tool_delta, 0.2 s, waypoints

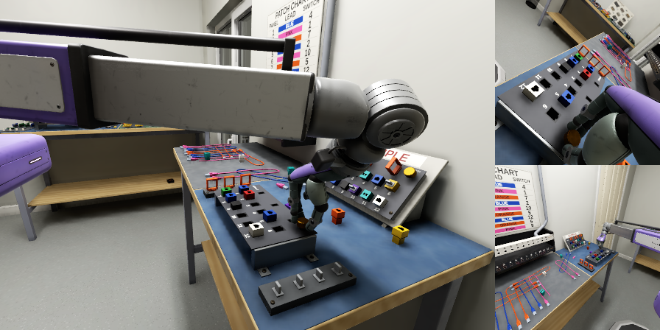R 107 222 385, 0 100 0, -47 0 88, 17, tips 15 29 122, 24 62 123, 6 61 124, -8 32 78, -18 32 70. Base. Camera 285, 0 29 96, 100 -2 0

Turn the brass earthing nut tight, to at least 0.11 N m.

R500500500500500534484t502514496i500497500m500495497r500499498l501500499 B500501500
